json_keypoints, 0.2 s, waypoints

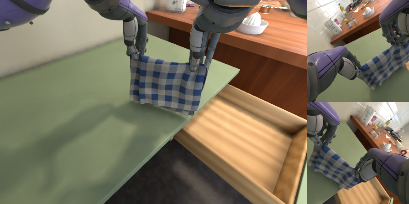R 500 -59 977, 0 1 -100, 99 -13 0, 0, tips 17 44 121, 21 58 125, 4 56 125, -13 52 122. L 539 85 977, 0 0 -100, -94 33 -1, 0, tips 15 -43 122, 22 -57 125, 4 -57 125, -13 -52 122. Base. Head 6 46. Camera 207 8 1150, 69 7 -72, 10 -100 0
{"right": {"points": [499.4, -59.2, 1096.6, 489.8, -57.3, 976.6, 509.6, -59.8, 976.6], "thumb": [17.1, 43.9, 121.2], "index": [20.5, 58.2, 125.3], "middle": [3.5, 56.3, 124.5], "ring": [-13.0, 52.4, 122.0]}, "left": {"points": [538.5, 85.1, 1097.3, 529.6, 88.0, 977.3, 548.5, 81.4, 977.4], "thumb": [15.0, -42.6, 122.5], "index": [22.3, -57.5, 125.4], "middle": [3.9, -57.2, 125.0], "ring": [-12.5, -51.6, 121.8]}, "base": [0.0, 0.0, 0.000], "head": [0.100, 0.800]}

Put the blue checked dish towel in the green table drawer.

{"right": {"points": [493.2, -67.8, 1097.6, 483.6, -66.3, 977.6, 503.5, -68.1, 977.6], "thumb": [17.8, 59.1, 114.5], "index": [20.0, 43.2, 119.2], "middle": [4.2, 50.7, 121.7], "ring": [-12.9, 52.2, 121.9]}, "left": {"points": [527.1, 77.9, 1097.3, 518.1, 80.5, 977.3, 537.2, 74.6, 977.4], "thumb": [17.5, -60.9, 113.8], "index": [20.4, -42.7, 119.4], "middle": [4.5, -50.3, 121.8], "ring": [-12.5, -51.5, 121.8]}, "head": [0.097, 0.800]}
